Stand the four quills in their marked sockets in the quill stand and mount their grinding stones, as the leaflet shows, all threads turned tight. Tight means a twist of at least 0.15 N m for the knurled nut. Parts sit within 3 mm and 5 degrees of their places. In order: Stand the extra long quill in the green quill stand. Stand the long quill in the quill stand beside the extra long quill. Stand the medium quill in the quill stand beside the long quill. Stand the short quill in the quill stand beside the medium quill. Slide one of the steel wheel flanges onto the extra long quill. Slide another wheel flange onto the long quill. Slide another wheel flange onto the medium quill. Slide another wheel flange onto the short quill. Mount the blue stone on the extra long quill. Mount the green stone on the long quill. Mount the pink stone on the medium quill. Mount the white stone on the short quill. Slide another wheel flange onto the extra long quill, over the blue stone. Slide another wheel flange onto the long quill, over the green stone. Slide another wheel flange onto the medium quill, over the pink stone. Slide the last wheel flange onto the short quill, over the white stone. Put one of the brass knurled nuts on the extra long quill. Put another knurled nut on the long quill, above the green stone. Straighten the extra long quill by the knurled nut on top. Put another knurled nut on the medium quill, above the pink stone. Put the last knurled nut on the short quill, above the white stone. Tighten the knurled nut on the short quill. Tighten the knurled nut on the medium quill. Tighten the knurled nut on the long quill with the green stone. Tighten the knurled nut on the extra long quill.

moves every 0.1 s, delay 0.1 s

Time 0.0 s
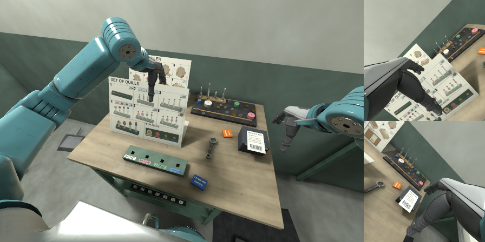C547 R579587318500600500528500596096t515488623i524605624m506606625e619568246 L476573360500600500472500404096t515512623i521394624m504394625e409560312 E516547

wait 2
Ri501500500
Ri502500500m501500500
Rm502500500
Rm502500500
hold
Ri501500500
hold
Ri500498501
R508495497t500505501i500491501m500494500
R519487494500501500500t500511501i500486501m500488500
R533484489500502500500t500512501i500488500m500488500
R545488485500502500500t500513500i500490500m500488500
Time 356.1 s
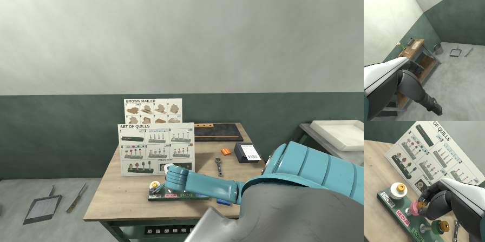C536 R486650335499600500485500599011t510534623i525558624m506561625e562610297 L365576198499600501597501475096t515512623i521394624m504394625e420512127 E454536

R500500500500522499500
R501500500500516500500t512525490i497490496
R500500500500499500500
Rt514525490
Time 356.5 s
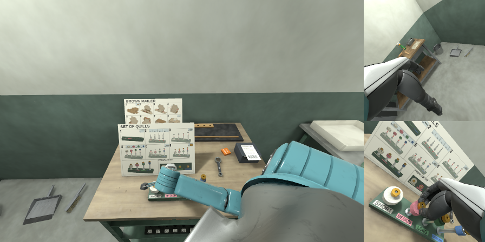C536 R486650335500600500506500600010t508534623i524557624m506562625e555613293 L365577198499600501597501475096t515512623i521394624m504394625e420512127 E454536

hold
Rt514526490m499486494
hold
Rt513523491i497490496m499487494
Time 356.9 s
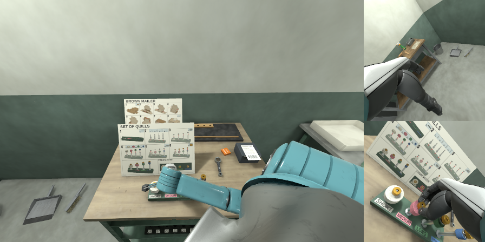C536 R486650335500600500500500600011t510534623i525558625m506562625e557613294 L365576198499600501597501475096t515512623i521394624m504394625e420512127 E454536

R500500500500500500500t506511497i499495499m500494498
R500500500500498500500t500499500i500499500m501500500
R500500500500498500500t500499500i500501500m501501500
Rt500498500i500502500m500502500
Rt501498500i500503500m500502500
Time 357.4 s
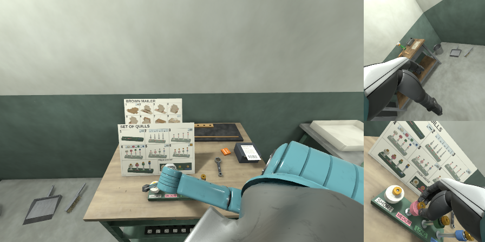C536 R486650335500600500498500600014t508532623i525559625m506563625e557612294 L365576198499600501597501475096t515512623i521394624m504394625e420512127 E454536

Rt501497500i500504500m500503500
Rt501497500
Rm500500499
Rt502499500i499502500m500499500
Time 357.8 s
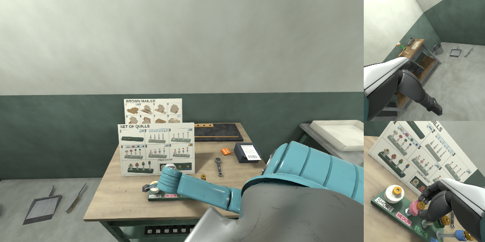C536 R486650335500600500498500600021t509528623i525563625m506566625e557612294 L365576198499600501597501475096t515512623i521394624m504394625e420512127 E454536

R500499500t504497501i499505500m500502500
R500497500t504497501
R500492500500497500500m500503500
R500485500500493500500t502498500i500502500
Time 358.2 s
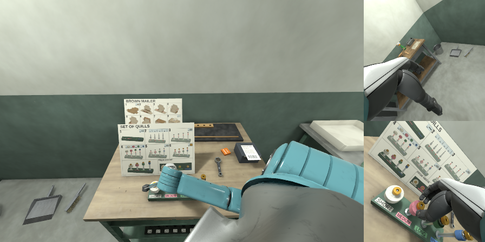C536 R486648335500600500497500600027t513526624i524568625m506568625e557612294 L365576198499600501597501475096t515512623i521394624m504394625e420512127 E454536

R501485498500484500500
R502489496500474500500
R503493493500467500500e536478522
R503495491500465500500e537473525
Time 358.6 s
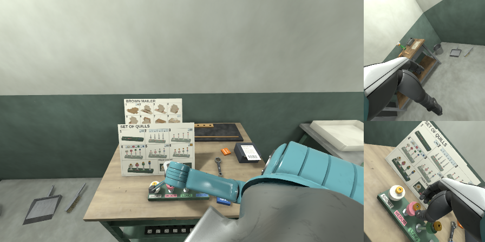C536 R486643334500600500463500593029t515525624i524569625m506569625e567606301 L365576198499600501597501475096t515512623i521394624m504394625e420512127 E454536

R503497490499465500500
R503497491499465500500
R503497491499465501500
R503498490499465501500
